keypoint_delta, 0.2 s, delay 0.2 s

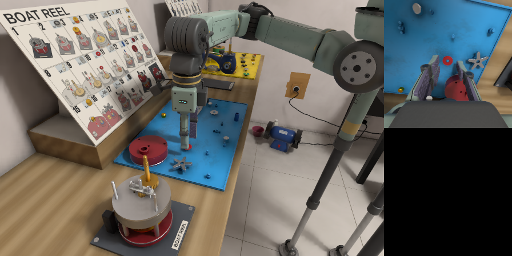R -10 339 477, 0 100 0, -17 0 -99, 38. Camera 387, 1 55 84, 100 -1 0

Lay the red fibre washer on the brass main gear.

R501504501500501500500501500
